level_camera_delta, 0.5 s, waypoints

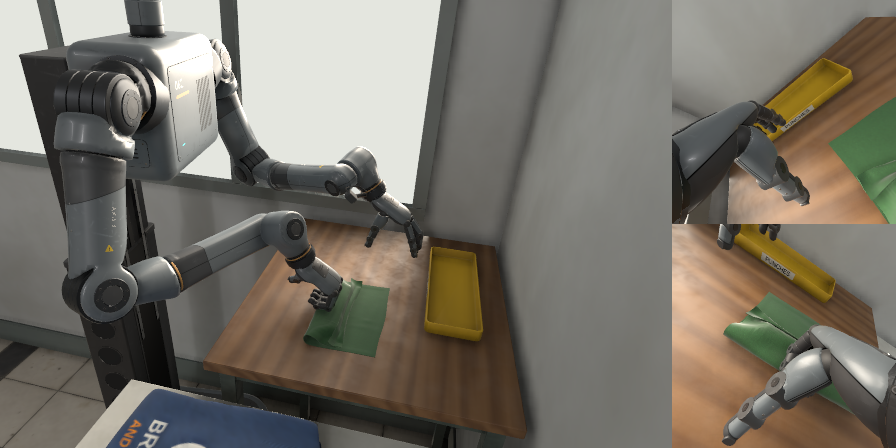R -8 645 827, -14 97 18, 96 18 -21, 48, tips 49 -32 109, 23 33 95, 6 33 89, -12 32 89. L 165 562 953, 0 100 1, -97 -1 23, 96, tips 17 11 122, 29 -104 124, 6 -105 125, -18 -105 121. Base. Camera 651, 2 47 88, 100 -5 0

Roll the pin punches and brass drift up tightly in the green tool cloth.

R560500480499500500501t500500500i500500500m500503503r500500500 L500502500500501500500t500500500i500500500m500500500 B499500500
